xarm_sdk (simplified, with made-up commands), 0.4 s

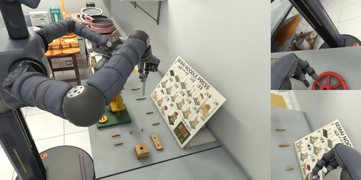R 515 -197 299, -1 -1 -100, 74 67 -1, 13, tips 15 27 124, 15 64 125, 7 45 63, -10 42 56, -22 41 51. L 392 257 52, 0 0 -100, 80 60 0, 23, tips 15 -21 124, 15 -73 125, 6 -43 74, -10 -41 66, -21 -39 60. Base. Camera 224 -850 726, 29 76 -57, 94 -34 4
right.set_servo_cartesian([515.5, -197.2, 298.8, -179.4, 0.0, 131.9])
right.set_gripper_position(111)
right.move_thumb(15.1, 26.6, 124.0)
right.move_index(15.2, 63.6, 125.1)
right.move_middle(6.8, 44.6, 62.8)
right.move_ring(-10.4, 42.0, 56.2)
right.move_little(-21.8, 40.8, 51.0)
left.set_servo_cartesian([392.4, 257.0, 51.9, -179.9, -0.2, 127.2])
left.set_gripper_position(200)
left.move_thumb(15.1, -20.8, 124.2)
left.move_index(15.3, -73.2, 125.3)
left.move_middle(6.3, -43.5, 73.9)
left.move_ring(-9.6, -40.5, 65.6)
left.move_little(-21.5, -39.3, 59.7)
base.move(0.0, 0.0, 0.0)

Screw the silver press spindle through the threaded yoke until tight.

right.set_servo_cartesian([458.6, -93.9, 315.9, -179.7, -0.2, 147.8])
right.set_gripper_position(0)
right.move_thumb(17.0, 46.4, 118.2)
right.move_index(18.3, 44.8, 118.4)
right.move_middle(6.8, 44.7, 62.8)
right.move_ring(-10.6, 42.2, 56.1)
right.move_little(-21.2, 40.4, 51.2)
left.set_servo_cartesian([391.9, 257.2, 51.9, -179.9, -0.2, 127.2])
left.set_gripper_position(201)
left.move_thumb(15.2, -20.6, 124.3)
left.move_index(15.3, -73.1, 125.3)
left.move_middle(6.3, -43.6, 74.1)
left.move_ring(-9.6, -40.5, 65.2)
left.move_little(-21.3, -39.4, 58.9)
base.move(-0.1, 0.0, 0.0)
